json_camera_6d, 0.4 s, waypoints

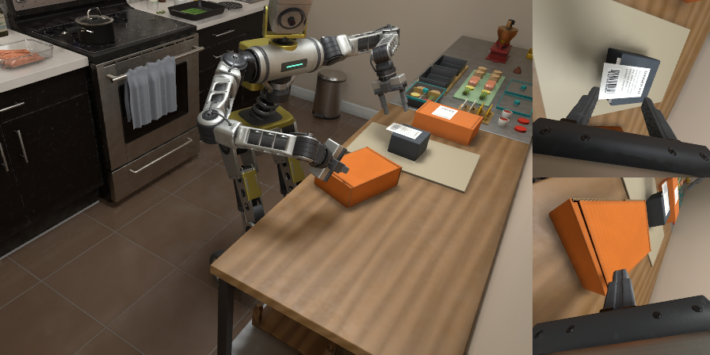R 234 -26 1350, 62 24 75, 51 -84 -15, 0. L 481 -252 1660, 32 91 27, 74 -6 -67, 66. Base. Camera 1684, 7 -83 -56
{"right": {"position": [0.234, -0.026, 1.350], "rotation": [-0.595, -0.479, 0.645, 0.514, -0.844, -0.153], "gripper": 0.000}, "left": {"position": [0.481, -0.252, 1.660], "rotation": [0.594, -0.413, 0.691, 0.738, -0.062, -0.672], "gripper": 0.066}, "base": [0.000, 0.000, 0.000]}

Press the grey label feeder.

{"right": {"position": [0.235, -0.026, 1.350], "rotation": [-0.595, -0.479, 0.645, 0.514, -0.844, -0.153], "gripper": 0.000}, "left": {"position": [0.492, -0.195, 1.683], "rotation": [0.591, -0.415, 0.692, 0.738, -0.068, -0.672], "gripper": 0.066}, "base": [0.000, 0.000, 0.000]}
